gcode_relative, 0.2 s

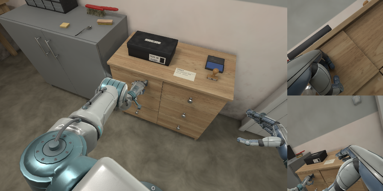R 498 -114 350, 1 91 -40, 97 9 21, 93, tips 15 -10 122, 21 103 119, 4 105 123, -13 105 119, -28 101 98. L 646 413 48, 71 2 -70, -70 -3 -71, 7, tips 17 -29 104, 18 -66 105, 7 -36 87, -9 -32 78, -18 -32 70. Camera 109 43 817, 49 35 -80, 59 -81 0

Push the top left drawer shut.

T1 G91 G1 X0.0 Y-0.1 Z0.0
T2 G91 G1 X3.2 Y0.8 Z0.1 A0.0 B0.0 C0.0 S6.8
